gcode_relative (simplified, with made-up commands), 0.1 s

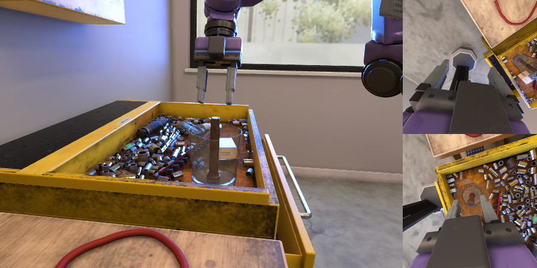R 470 -406 218, 24 24 -94, 70 -71 0, 49. L 526 -27 351, 0 0 -100, 0 -100 0, 94. Camera 795 33 307, -53 -80 -30, -84 55 2

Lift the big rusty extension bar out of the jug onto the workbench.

T1 G91 G1 X-0.2 Y0.0 Z-13.8
